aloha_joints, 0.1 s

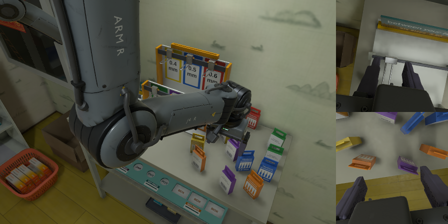R joints -11 -2 0 84 -1 -66 -15, 373 -226 191, 13 3 -99, 26 -97 0, 94. L joints -2 29 -14 54 -15 -22 44, 391 465 119, 40 10 -91, 25 -97 0, 40. Torso joints 786. Base. Camera -98 -459 753, 52 55 -65, 72 -69 -1
[-0.035, 0.502, -0.236, 0.935, -0.261, -0.385, 0.769, 0.42, -0.185, -0.032, 0.002, 1.469, -0.012, -1.153, -0.259, 1.00, 0.786, 0.000, 0.000, 0.000]

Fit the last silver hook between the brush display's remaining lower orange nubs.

[-0.018, 0.493, -0.244, 0.904, -0.253, -0.374, 0.760, 0.42, -0.184, -0.032, 0.002, 1.470, -0.012, -1.154, -0.259, 1.00, 0.786, 0.000, 0.000, 0.000]
